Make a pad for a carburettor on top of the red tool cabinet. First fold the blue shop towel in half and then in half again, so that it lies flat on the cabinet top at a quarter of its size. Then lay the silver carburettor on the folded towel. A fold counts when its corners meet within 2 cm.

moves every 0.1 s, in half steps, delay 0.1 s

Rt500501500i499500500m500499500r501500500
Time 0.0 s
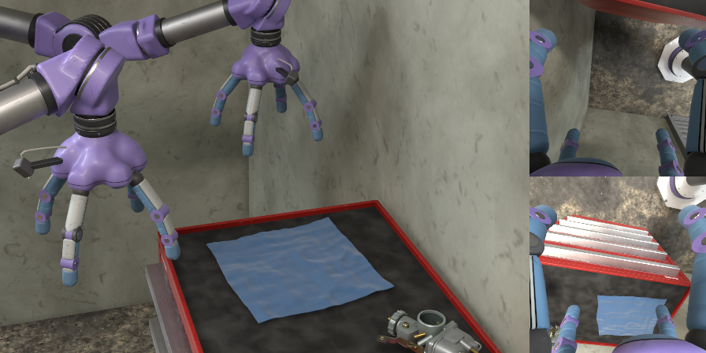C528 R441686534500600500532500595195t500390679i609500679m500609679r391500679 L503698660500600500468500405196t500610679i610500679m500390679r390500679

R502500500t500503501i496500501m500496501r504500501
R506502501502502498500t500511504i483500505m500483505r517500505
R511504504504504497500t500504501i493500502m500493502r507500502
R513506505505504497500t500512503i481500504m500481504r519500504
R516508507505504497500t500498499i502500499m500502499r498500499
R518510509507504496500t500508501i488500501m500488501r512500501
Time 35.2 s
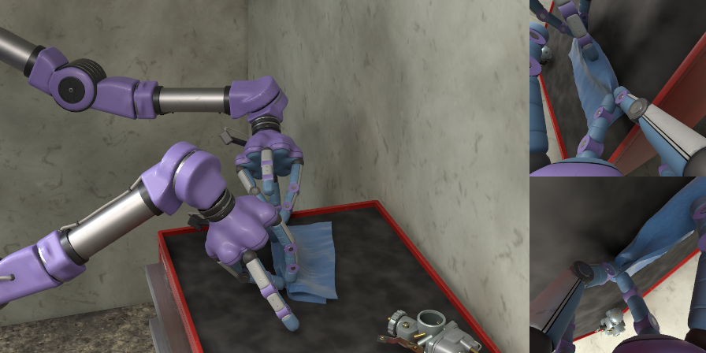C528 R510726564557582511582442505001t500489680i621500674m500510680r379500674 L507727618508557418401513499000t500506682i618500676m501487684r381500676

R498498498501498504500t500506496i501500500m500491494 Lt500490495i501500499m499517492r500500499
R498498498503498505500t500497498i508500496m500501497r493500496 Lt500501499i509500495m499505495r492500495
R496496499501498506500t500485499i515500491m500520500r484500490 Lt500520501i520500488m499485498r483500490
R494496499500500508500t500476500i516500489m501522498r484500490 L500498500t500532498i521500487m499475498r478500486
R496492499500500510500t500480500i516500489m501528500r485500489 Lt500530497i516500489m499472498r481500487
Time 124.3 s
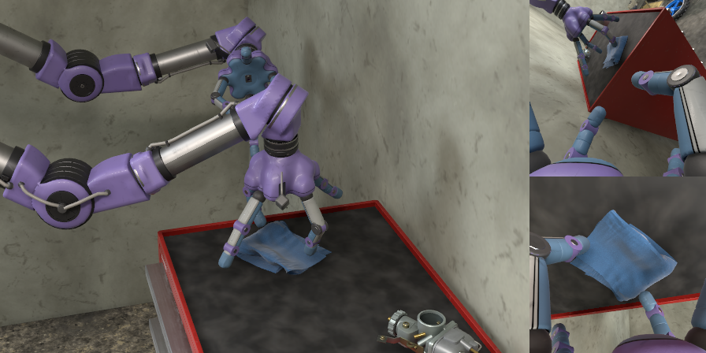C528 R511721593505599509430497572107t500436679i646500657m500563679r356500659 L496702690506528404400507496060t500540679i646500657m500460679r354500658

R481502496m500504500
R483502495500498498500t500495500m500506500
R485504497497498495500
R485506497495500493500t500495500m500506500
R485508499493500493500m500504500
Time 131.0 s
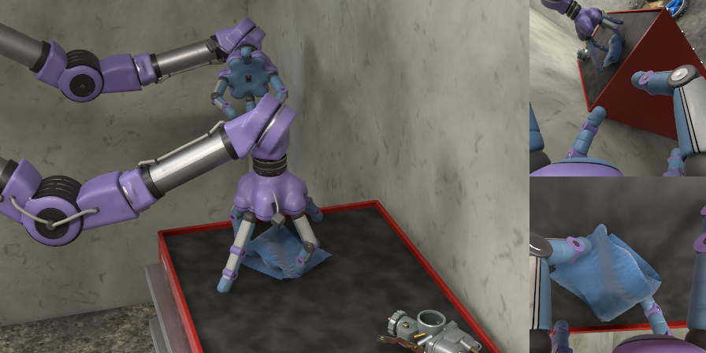C528 R506729588504600503423501563098t500440679i637500665m500558678r362500664 L496702690506528404400507496060t500540679i646500657m500460679r354500658

R505504495506500509500t500492500m500511501r493500495
R504504497508500511500i507500494
Ri503500497m500504500
Rt500497500i505500496
R498504502502500502500i505500496
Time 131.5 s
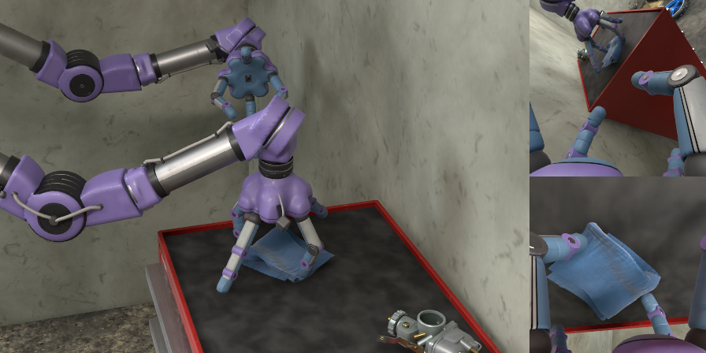C528 R507729587500600507423496563115t500433679i642500661m500568679r354500657 L496702690506528404400508496060t500540679i646500657m500460679r354500658

Ri505500496
R500504500t500498501
Rt500497501m500501500
R498500502497500496500
R497492505492502489500t500494501m500503500
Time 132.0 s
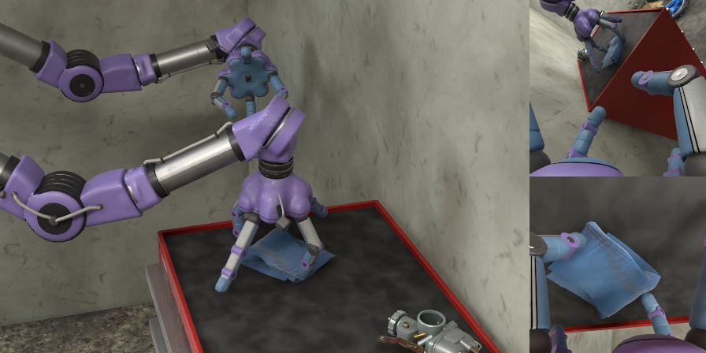C528 R507729587500600507423495563117t500432679i645500659m500569679r354500657 L496702690506528404400508496060t500540679i646500657m500460679r354500658

R504490509492500491500t500494500i502500498m500504500
R512494510495498497500t500497500m500504500
R518502507500496502500t500498499m500505499
R516504507505496503500m500504500
R511506504505496505500
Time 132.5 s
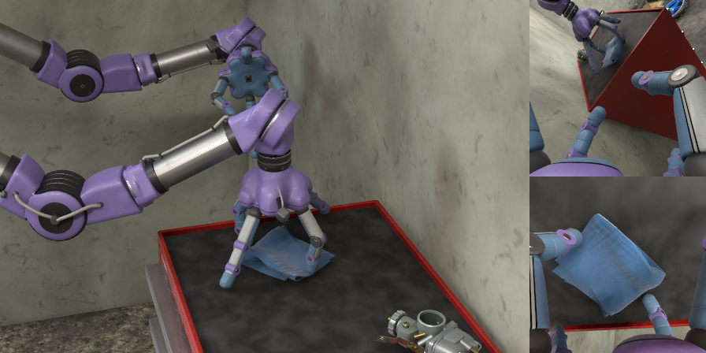C528 R509728588504600503422501563128t500425679i644500659m500573679r354500657 L496702690506528404400507496060t500540679i646500657m500460679r354500658

R504510501505498507500m500501500
R502508500505498507500
hold
R500502500
hold
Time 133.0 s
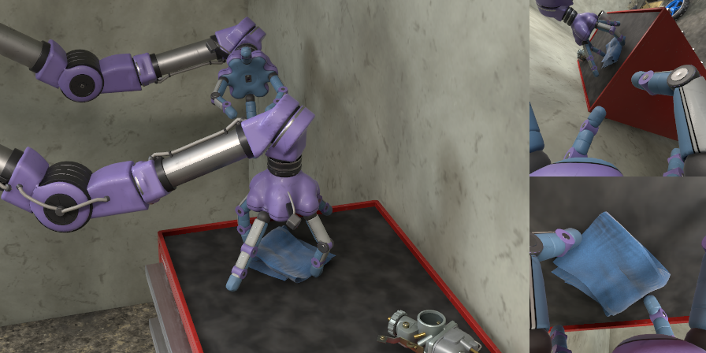C528 R510729589499600507421495561131t500425679i644500659m500575679r354500657 L496702690506528404400507496060t500540679i646500657m500460679r354500658

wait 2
Rt500502500i502500498m500497500r501500501
R498504502t500505500i499500501m500494500r504500504
R496504503502500502500i496500503m500493500r507500506
R495502505t500505500i495500504r507500506
Rt500506500i495500504m500495500r506500504
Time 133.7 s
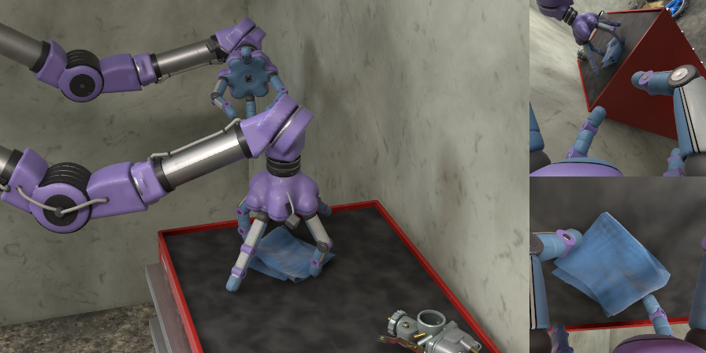C528 R510729589500600507421495561125t500427678i642500661m500571679r357500661 L496702690506528404400507496060t500540679i646500657m500460679r354500658

R496504503t500506500i493500505m500496500
R496504503t500506500m500495499r501500500
R495504503t500507500i495500504m500495499
R495504503501500504500i495500503m500495500r496500497
R495504505t500506500i496500502m500495500
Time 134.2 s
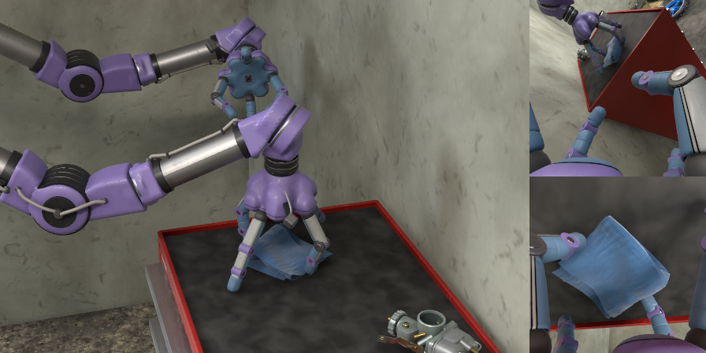C528 R509729590500600507421495561112t500433678i634500667m500564678r370500670 L496702690506528404400507496060t500540679i646500657m500460679r354500658

R497504505503500504500t500506500i499500500m500496500
R497504505t500506500i497500501m500496500r496500497
R496504503t500506500i497500502m500496500
R495504503t500506500m500496500
Rt500506500m500496500
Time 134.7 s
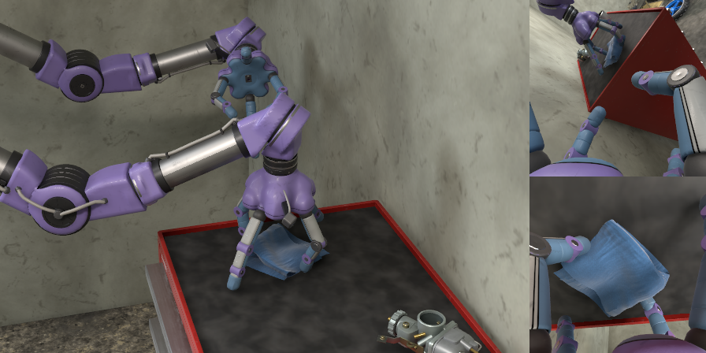C528 R508729590499600508421494561100t500439679i628500670m500558678r368500669 L496702690506528404400507496060t500540679i646500657m500460679r354500658

R498504502t500506499m500496499
Rt500504500i501500500m500497500r496500497
Ri503500498r495500496
Ri505500496m500500501r493500495
Ri507500495r492500494
